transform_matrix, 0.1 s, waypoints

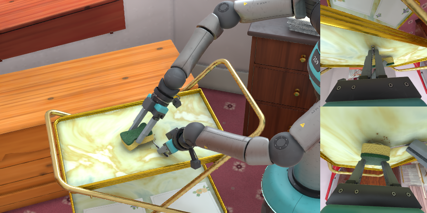R 618 -72 639, 62 26 -74, -37 93 2, 45. L 539 -8 623, 36 -54 -76, 83 56 0, 7. Camera 656 1168 1847, -7 -75 -66, -99 13 -3
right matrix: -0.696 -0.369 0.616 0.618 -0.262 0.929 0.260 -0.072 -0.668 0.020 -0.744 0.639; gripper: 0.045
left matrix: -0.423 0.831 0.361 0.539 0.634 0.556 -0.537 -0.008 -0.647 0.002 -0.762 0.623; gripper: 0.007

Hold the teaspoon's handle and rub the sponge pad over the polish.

right matrix: -0.700 -0.359 0.617 0.616 -0.258 0.933 0.251 -0.066 -0.666 0.017 -0.746 0.638; gripper: 0.043
left matrix: -0.424 0.829 0.364 0.539 0.633 0.559 -0.536 -0.007 -0.648 0.003 -0.762 0.623; gripper: 0.000
